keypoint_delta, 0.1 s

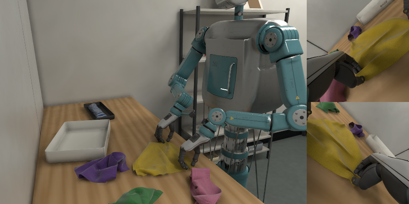R 52 519 1071, 0 100 0, -94 0 -34, 11, tips 16 36 122, 21 60 123, 4 64 124. L 137 518 845, -1 100 0, 94 1 35, 18, tips 16 -33 123, 21 -64 125, 4 -66 124. Base. Camera 532, -1 29 96, 100 2 0

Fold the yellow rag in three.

R502501501496500498505500502t500502500i500498500m500499500 L502502501493500497508500503t500495499i500504500m500503500 B500500500
